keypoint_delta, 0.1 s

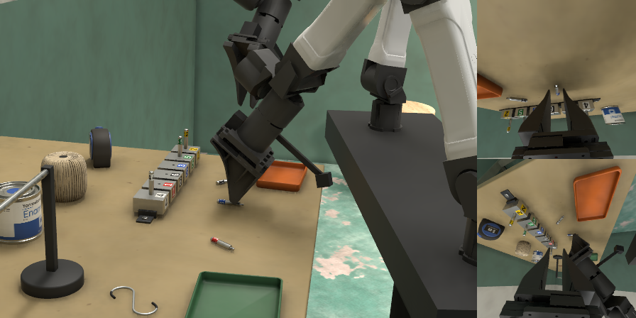R 30 319 1280, -35 78 -52, 83 1 -55, 24. L 18 441 1112, -56 81 16, -28 0 -96, 24. Camera 461, 1 32 95, 100 -4 0

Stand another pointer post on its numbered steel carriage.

R500500500500500500500500500 L499506499500500500500499500
